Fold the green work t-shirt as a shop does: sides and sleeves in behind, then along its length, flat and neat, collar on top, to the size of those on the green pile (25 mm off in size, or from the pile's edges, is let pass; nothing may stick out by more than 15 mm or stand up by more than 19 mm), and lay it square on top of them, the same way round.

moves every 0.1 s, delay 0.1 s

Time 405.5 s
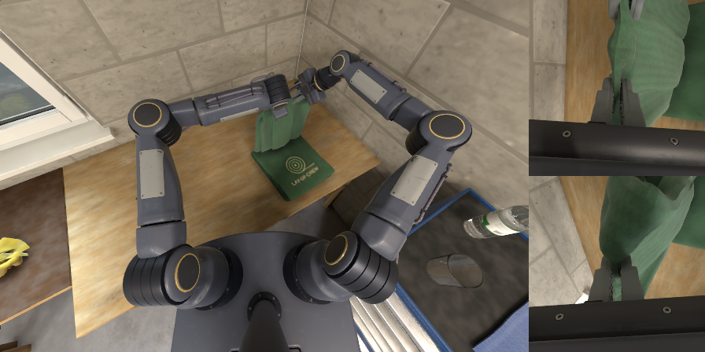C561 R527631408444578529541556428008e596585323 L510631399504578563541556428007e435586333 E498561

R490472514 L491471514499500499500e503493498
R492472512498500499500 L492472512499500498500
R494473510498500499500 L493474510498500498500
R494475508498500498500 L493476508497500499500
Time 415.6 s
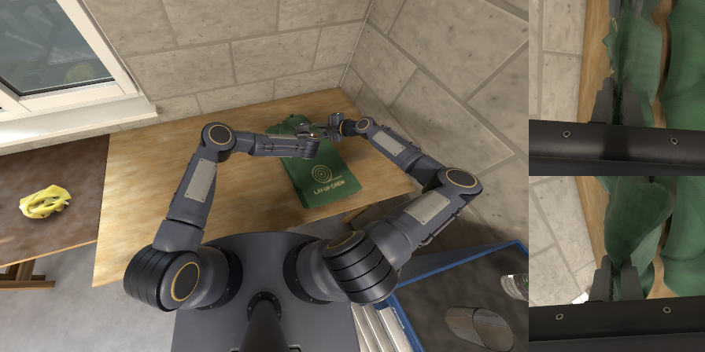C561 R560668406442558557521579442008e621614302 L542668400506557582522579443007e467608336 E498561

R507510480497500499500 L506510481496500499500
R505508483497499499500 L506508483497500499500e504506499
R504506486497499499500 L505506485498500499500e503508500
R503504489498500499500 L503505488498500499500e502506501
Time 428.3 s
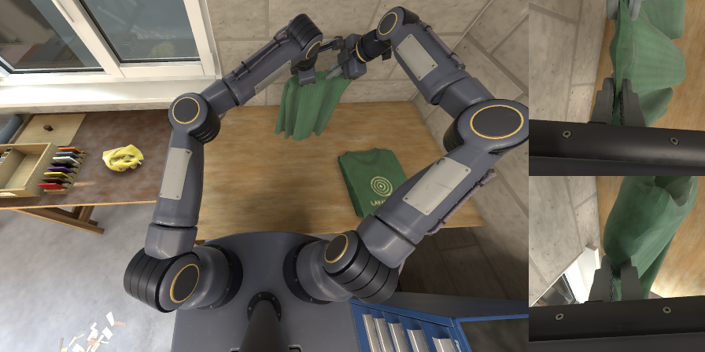C561 R556606410458580543515553416008e599567309 L537606407524580555515553417007e460581332 E498561

hold
hold
hold
hold
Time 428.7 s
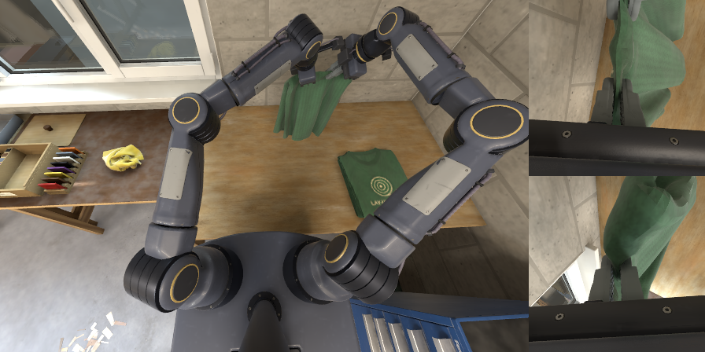C561 R556606410458580543515553416008e599567309 L537606407524580555515553417007e460581332 E498561

hold
hold
hold
hold
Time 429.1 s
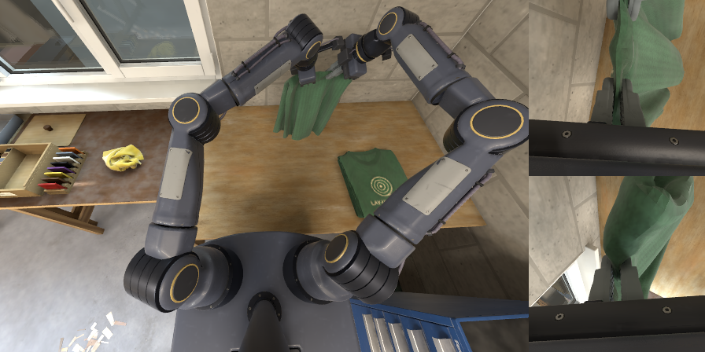C561 R556606410458580543515553416008e599567309 L537606407524580555515553417007e460581332 E498561

hold
hold
hold
hold
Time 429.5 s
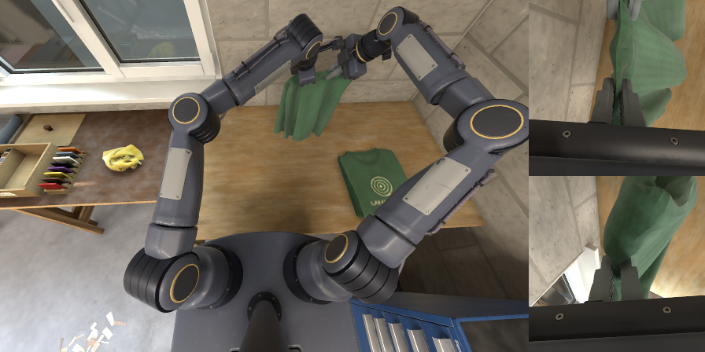C561 R556606410458580543515553416008e599567309 L537606407524580555515553417007e460581332 E498561

hold
hold
hold
R500499496500502500500 L499500498500502500500
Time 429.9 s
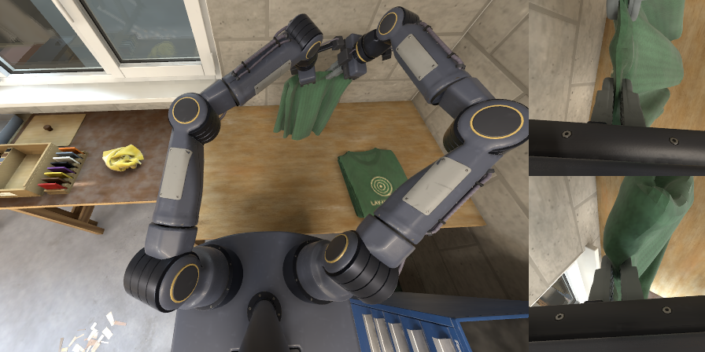C561 R556606410458580543515553416008e599567309 L537606407524580555515553417007e460581332 E498561

R501500493500505500500 L500500497500505500500
R502501491499507500500 L502500495499507499500
R503501490499508499500 L502501495499508499500
R504501489499510499500 L502502495499510500500
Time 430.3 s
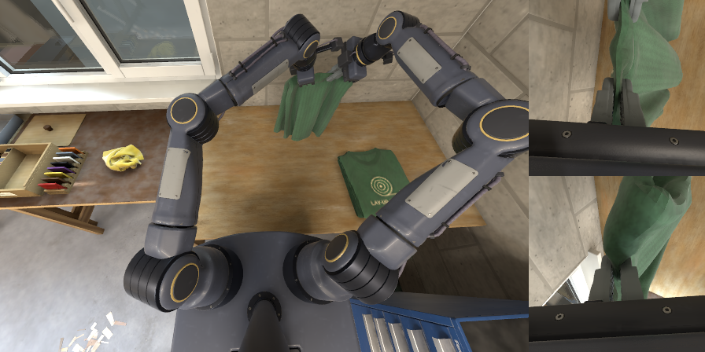C561 R557607408461580545508552415008e600565306 L538606406529580552509552415007e459582332 E498561

R504502487499511500500 L503503494499511500500
R504502485499511500500 L504502493498512500500
R503502484499512500500 L504503493498513500500
R503503483498514500500 L504504492499513500500
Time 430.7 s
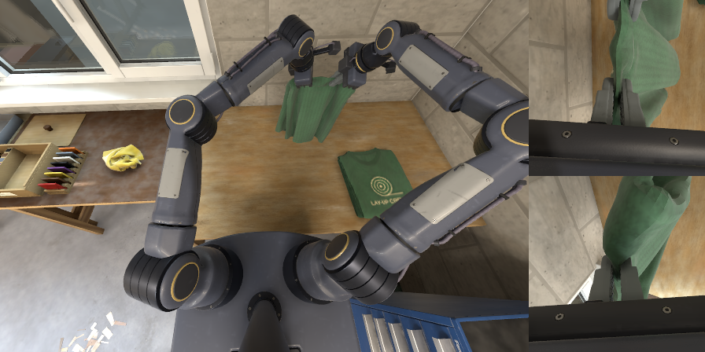C561 R559608402469581550494551414008e600559299 L540608404537581545493551414007e457584333 E498561

R503504482498514500500 L504503491499514500500
R503503481499515500500 L504503490498515500500
R502503480499515500500 L504504490498515500500e504510503
R500504480498515501500 L504505489499515501500e504511503
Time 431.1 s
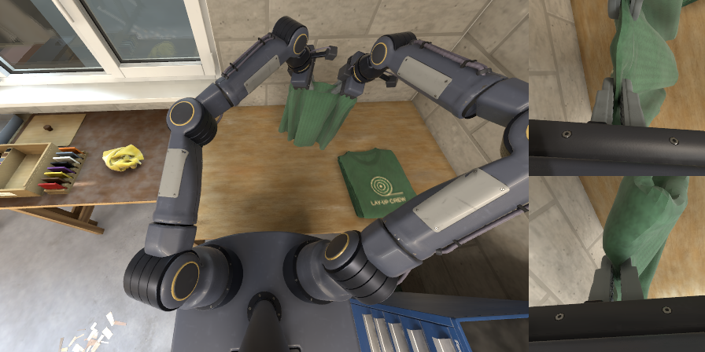C561 R560610396479582553477549416007e597550290 L542610401545582536477549416007e457586334 E498561

R500504480498515501500 L503505489499515501500
R499505479499516500500 L503505488499516501500
R497505478499515500500 L502505488499516500500
R496504478499515501500 L502505487499515500500
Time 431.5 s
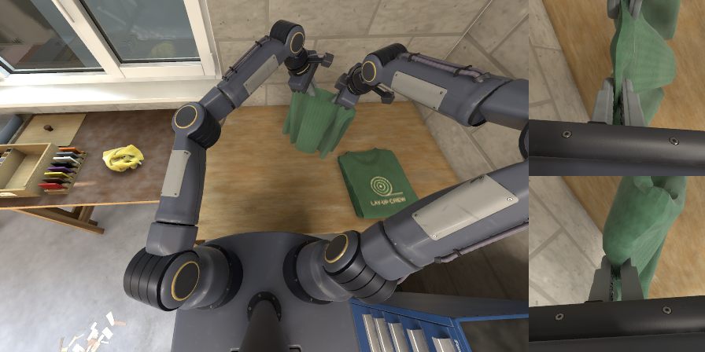C561 R561613386493583555456547424007e591543283 L544613396551583521455547424007e458590335 E498561

R497505479499515501500 L502505487499515501500
R497505479499515500500 L503505486499515501500
R496505479499514500500 L503505486499514501500
R495505480499514501500 L502505486499513501500
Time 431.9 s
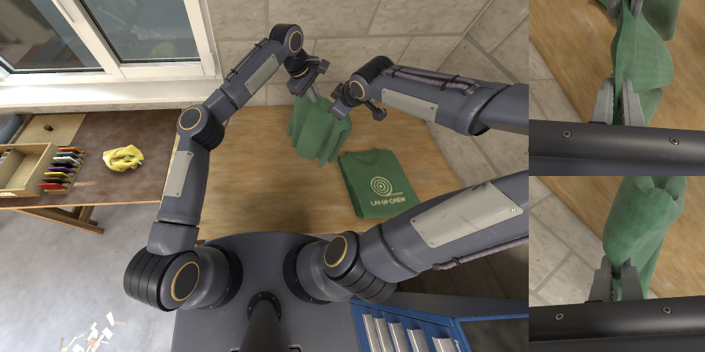C561 R559615377505584554439546435007e586538278 L546616391554584507439545435007e460592335 E498561

R496505481499513501500 L501505486499513501500
R495505481499512501500 L501505486499513501500
R495504482499511501500 L501505487500511501500
R496504483499511501500 L501504487500510501500
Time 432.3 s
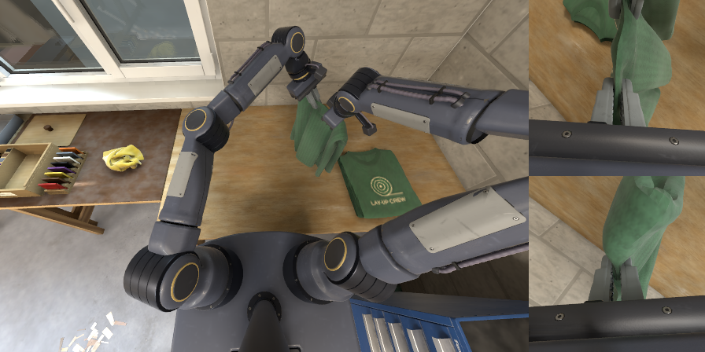C561 R558618369513585552427544447007e583536275 L547618385553585496427543448007e463593335 E498561

R495504484500510500500 L500504488500509501500
R495503486500508500500 L500503488500509500500e503507500
R496503488500507500500 L499503490500508500500
R496502490500506500500 L499503491499506500500
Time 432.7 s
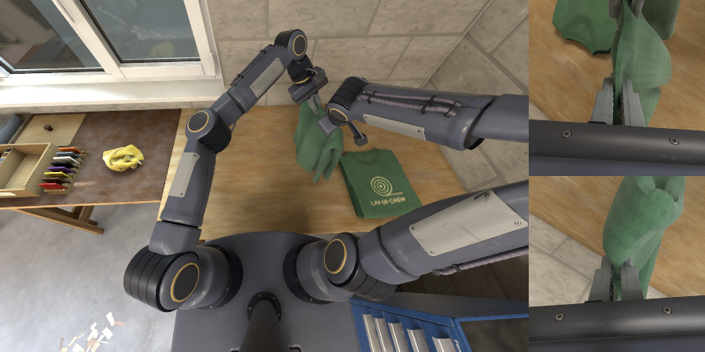C561 R556620363520585549420543458007e581535274 L547620381551585489420543458007e464595335 E498561

R496503491500505500500 L499503492500505500500
R493507493500504500500 L495507494501504500500
R490513495500503499500 L492512496501503499500
R487518495501503498500 L488517496501502497500
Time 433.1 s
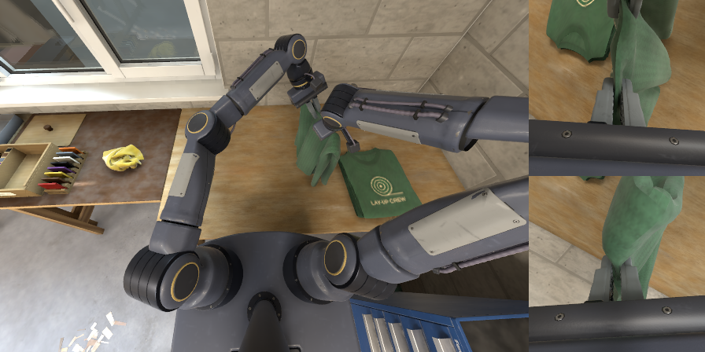C561 R554623360523585548417543464007e581535276 L546623378550585485417543464007e463597336 E498561

R484520494501503497500e499508527 L486520495501503497500
R481523493501503497500e497510532 L483523494501503497500
R480523493501503497500e493511535 L481524493501503497500
R477525491501502497500 L478525492501503497500
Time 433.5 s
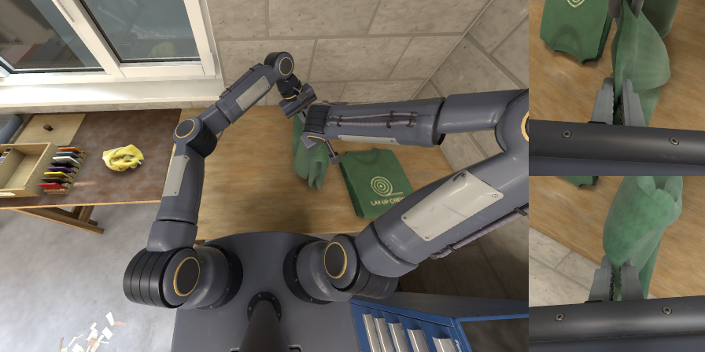C561 R548631359528583548418546467007e580538286 L541631377553583485418546467007e452605338 E498561

R474527491502502497500 L475526491501503497500
R471529490502503497500 L472528491501503497500e466528496
R470528489501503497500 L471529490501502497500e465530493
R469529489 L469529490501502498500e467529491
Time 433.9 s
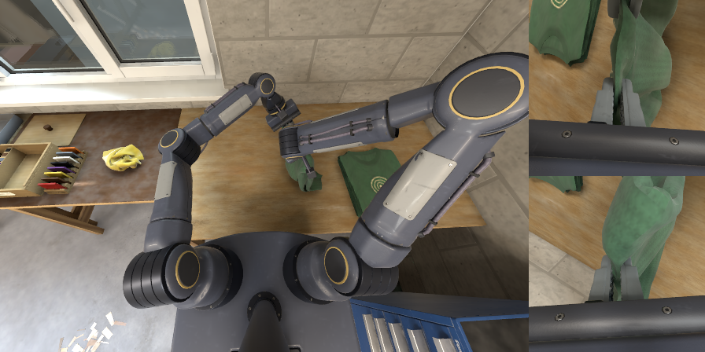C561 R536644354534581548419552472007e572544303 L530645373557581484419551472007e437615337 E498561

R467530489501501498500 L468530489501502498500e467525489
R467531488501501498500 L468531489e468523487
R467531488500501499500 L467530489500501499500e470523485
R466532488500501499500 L466531488500502500500e470524482
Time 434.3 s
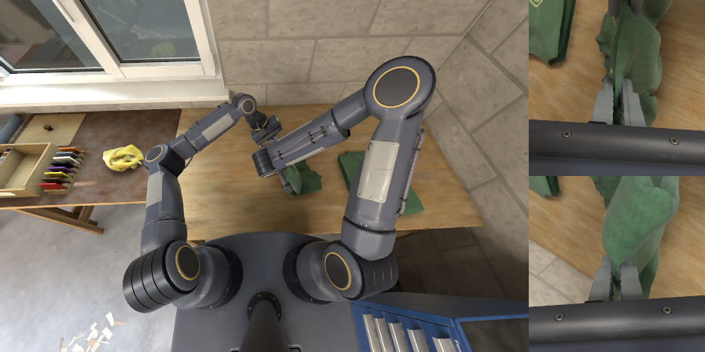C561 R522658350538579548420554473007e557555320 L516659369559579484420554473007e422627333 E498561

R465531488 L465531488
R466529488500501500500 L466529488500501500500
R466528488 L466528488
R465527488500500502500 L465527488500500501500e476517478
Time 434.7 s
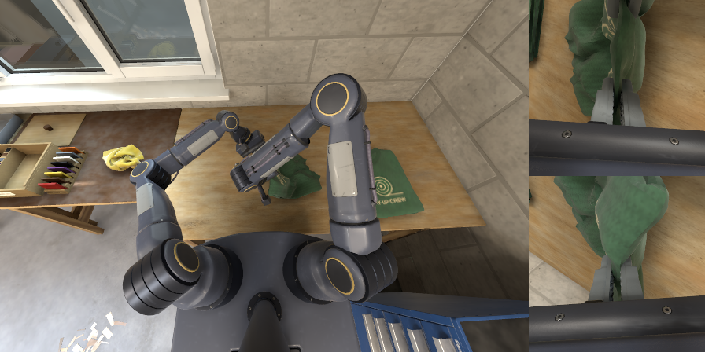C561 R507672345539579547420555475007e538567329 L501672364559579483420554475007e409636324 E498561

R465526487 L464525488500500502500e478516478
R466524488499500503500 L466524488499501503500e480511479
R467522488499500504500 L467522489499500503500e482507481
R469521489499500504500 L469520489499500503500e483505482
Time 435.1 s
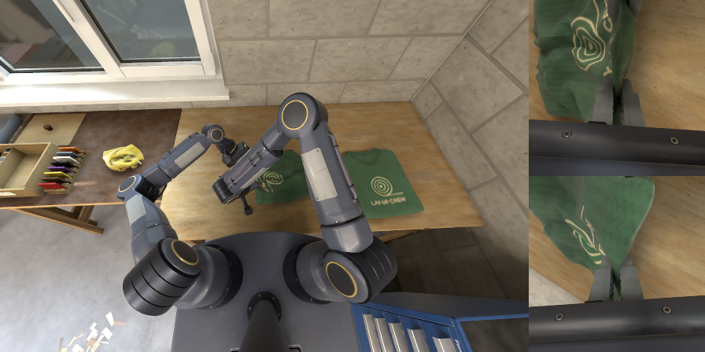C561 R493682341537580547419553474007e522579331 L487682359557580482419552474007e399643314 E498561

R470520489499500503500 L469520489499500504500e485505483
R472517490499500504500 L471518490499501504500
R474516490499499505500e485518498 L474516490499501504500
R476514491499499505500e487517498 L477514491499500504500
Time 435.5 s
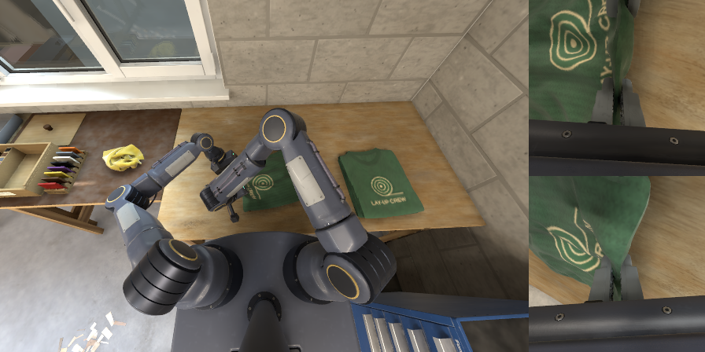C561 R478692336533583546416548474007e512588330 L472692355553583481416547474007e392645306 E498561

R478513492499500504500 L478512492499500505500
R482510493499500504500 L481510493499500505500
R486508494499500504500 L485508495499500504500
R492505496 L492504497
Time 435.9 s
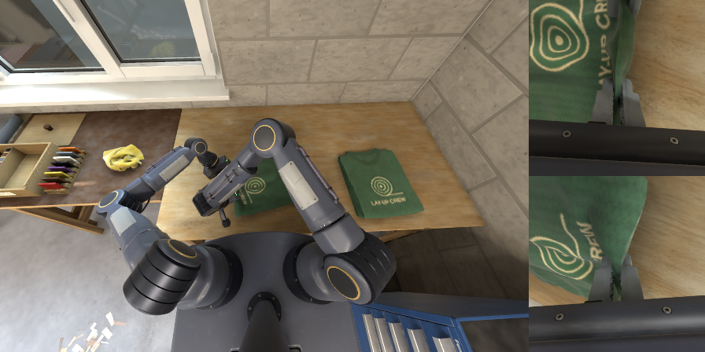C561 R469698333528585544414542473007e506594328 L462698352547586480413541473007e388644302 E498561

R498501498 L498501498
hold
hold
hold
hold
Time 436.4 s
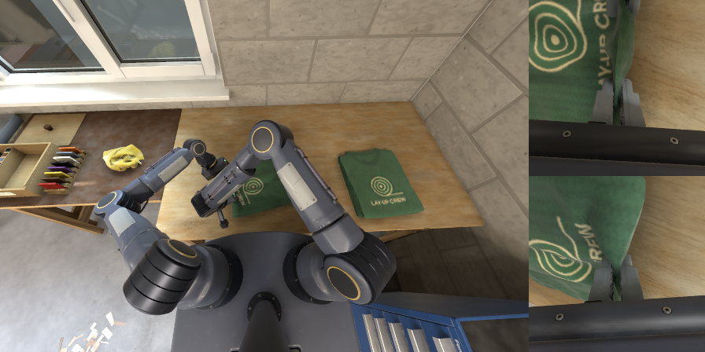C561 R467699333526586544413541472007e505595328 L461699351546586479413540472007e387644301 E498561

R502500499 L502499500
L503499500e503504501
hold
hold
hold
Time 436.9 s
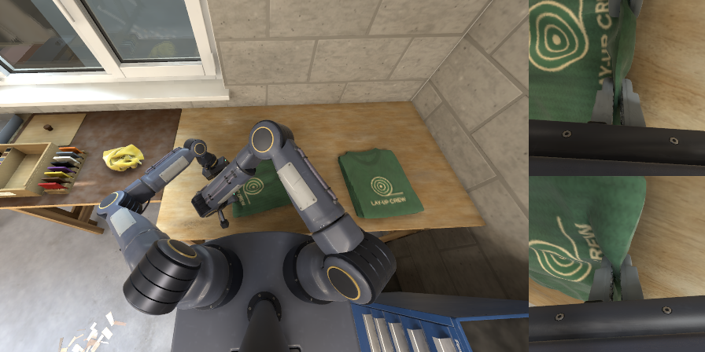C561 R467699333526586544413541472007e505595328 L461699351546586479413540472007e387645301 E498561

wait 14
R501499499500500500526 L501499499500500500533
hold
hold
hold
hold
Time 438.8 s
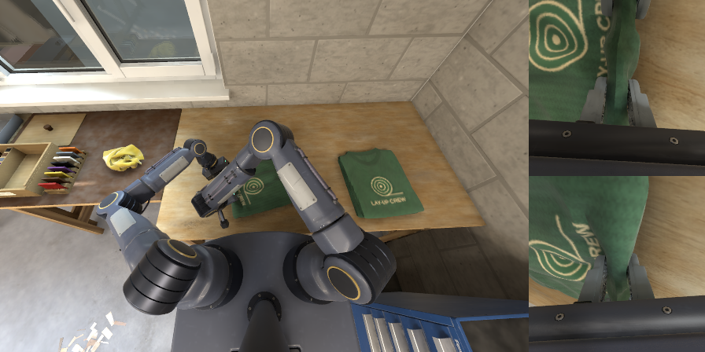C561 R467699333527586544413541472028e505595328 L461699351547586479413540472029e387645301 E498561

hold
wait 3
R501498499 L500498500
R500497498 L499496500
R499493496 L497492501
